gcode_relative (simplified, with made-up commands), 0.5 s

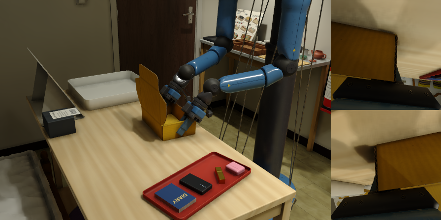R 512 -84 32, 67 1 -75, -1 100 0, 14. L 511 140 31, 66 1 -75, -1 100 0, 14. Base. Camera 1072 1239 663, -38 -83 -40, -91 41 0

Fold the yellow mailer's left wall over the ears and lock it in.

T1 G91 G1 X0.0 Y0.0 Z0.0 A0.0 B0.0 C0.0 S11.8
T2 G91 G1 X-0.4 Y0.4 Z-0.9 A0.0 B0.0 C0.0 S11.8
